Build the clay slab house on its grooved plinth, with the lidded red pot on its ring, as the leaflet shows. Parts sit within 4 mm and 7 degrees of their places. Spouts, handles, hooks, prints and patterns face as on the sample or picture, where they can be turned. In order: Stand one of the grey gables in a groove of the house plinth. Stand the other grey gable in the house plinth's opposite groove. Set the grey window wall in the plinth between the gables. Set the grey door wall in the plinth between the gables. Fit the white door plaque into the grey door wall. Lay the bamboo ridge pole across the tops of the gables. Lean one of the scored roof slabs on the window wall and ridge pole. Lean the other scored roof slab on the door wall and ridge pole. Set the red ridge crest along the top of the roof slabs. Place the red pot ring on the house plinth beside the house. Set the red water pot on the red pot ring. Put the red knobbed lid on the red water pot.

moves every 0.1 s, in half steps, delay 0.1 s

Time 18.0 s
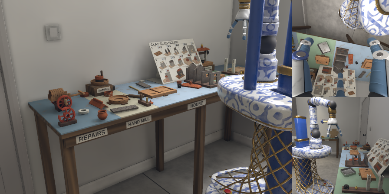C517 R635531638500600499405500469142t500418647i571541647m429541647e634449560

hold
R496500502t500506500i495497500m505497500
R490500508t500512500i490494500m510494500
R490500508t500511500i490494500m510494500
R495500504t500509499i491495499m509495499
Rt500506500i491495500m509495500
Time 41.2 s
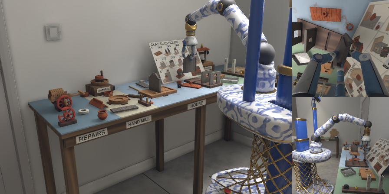C517 R569570692500600499459501591016t500488646i515510646m485510646e605491623

R459496447502540501500
R458496448499540502500
R458498448499540502500
R456498447500540503500
R456496447500538503500
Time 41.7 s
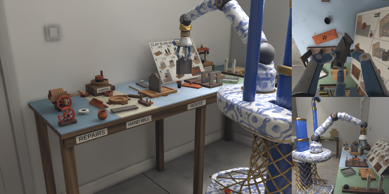C517 R558570679500600501494499600016t500488646i515510646m485510646e600484613

R458496448499538502500
R458498448499540502500
R459498447500540503500
R459496447500540503500
R458498448499540502500
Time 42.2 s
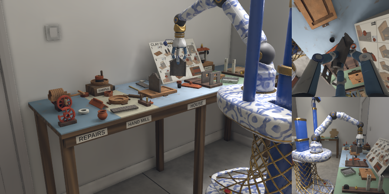C517 R548570665498600502530499595016t500488646i515510646m485510646e596480604

R458498448499540502500
R456498447500540503500
R459496447500538503500
R459498447499538502500
R460498450499540502500
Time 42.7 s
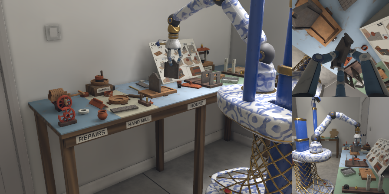C517 R537569651497600503562499579016t500488646i515510646m485510646e592478595

R460504450500538503500
R469522461500528503500
R480538476499520502500
R491540489
R498530496
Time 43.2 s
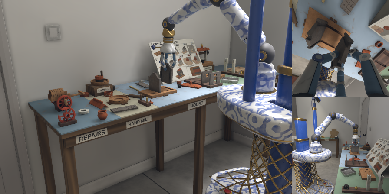C517 R529575641497600504581500559016t500488646i515510646m485510646e587479590

R501516498
R502508501
R502504501
hold
R500498500
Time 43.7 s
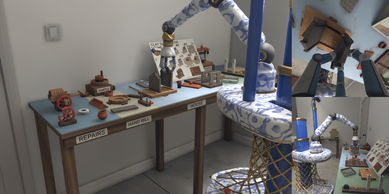C517 R529579641497600504581500559016t500488646i515510646m485510646e586480591

hold
R500498500502500501500
R509504501506500499500
R516510502508500499500
R513512499
R506508499
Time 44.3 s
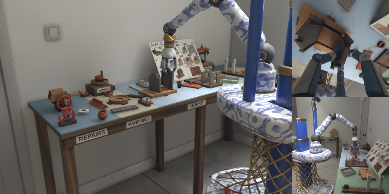C517 R531581641497600507581498559016t500488646i515510646m485510646e586480590

R501506498
R502506497
R502508497498500499500
R499510502497500498500
R495510507492500494500
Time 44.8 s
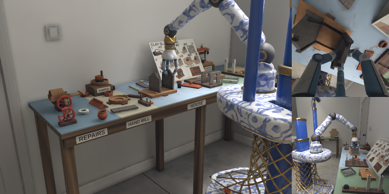C517 R531583641498600507581498559016t500488646i515510646m485510646e586480589

R494510508490500493500
R497506508493500495500
hold
hold
hold
hold
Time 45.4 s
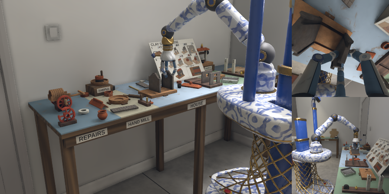C517 R530585642501600502580498559016t500488646i515510646m485510646e583484593

hold
R500500500
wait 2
R500502500t500501500i500499500m500499500
Rt500501500i499500500m500500501
Rt500499500i501500500m499500500
Rt500499499i502500500m498500500
Rt500498499i503500500m498500499
Rt500498500i503501500m497501500
Rt500489500i509504500m491504500
Ri508503500m492503501
Rt500493500i505501501m495502501
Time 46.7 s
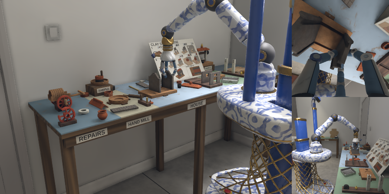C517 R530586642502600502580498559026t500482647i519512646m481512646e583484593

Ri500499500m500499500
Ri498499500m502498500
Ri498499500
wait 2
R500472500
R502446501
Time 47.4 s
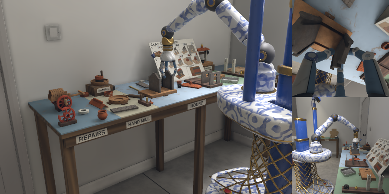C517 R530585642502600502580498559035t500475647i522513647m478512646e583484593

R514430505500492500500
R524430512500484500500
R539452518498474499500
R550482523498466499500
R554500528500462497500
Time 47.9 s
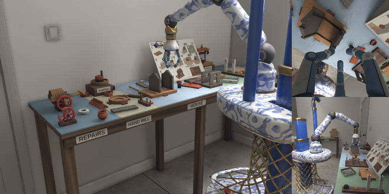C517 R536570645501600502571498570034t500475647i522513647m478512646e590478592

R554502528500464497500
R555504526498464499500
R555504526500462500500
R555504526500462500500
R555504526498462499500
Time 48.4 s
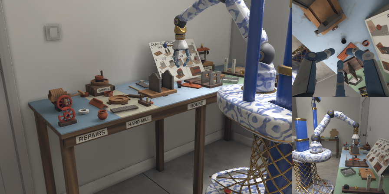C517 R550571652501600502543498590034t500475647i522513647m478512646e597475595

R556504528498464499500
R555504526500462500500
R555504526501462498500
R555504526500462497500
R553504525498464499500
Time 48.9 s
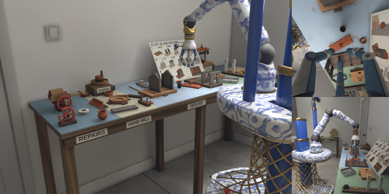C517 R565572659501600501510499599034t500475647i522513647m478512646e604473598

R555504526498462499500
R555504526500462500500
R554504528500462500500
R555504526500464500500
R555506526500464497500
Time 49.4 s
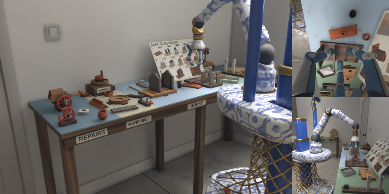C517 R579574667501600500476500597034t500475647i522513647m478512646e611473602

R555506526500462497500
R553504525498464499500
R545502522500470500500
R535502517500476500500
R522502511500484500500
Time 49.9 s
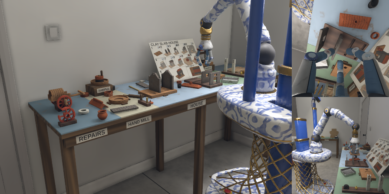C517 R592575673501600500447501585034t500475647i522513647m478512646e616474606

R514502508500490500500
R508500503500494500500
R506500502
R503500502500498500500
hold
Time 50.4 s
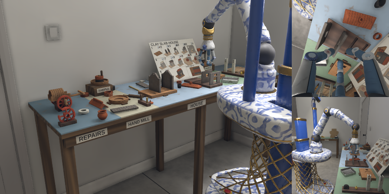C517 R595575675501600499441501581034t500475647i522513647m478512646e618474607

R498500499
hold
R501502498
R501518496
R500536493
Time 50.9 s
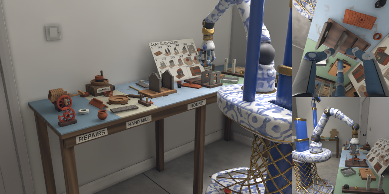C517 R595576674501600499441501581034t500475647i522513647m478512646e618474607

R499542494
R500538497499498502500
R501526498
R501518498
R500510500
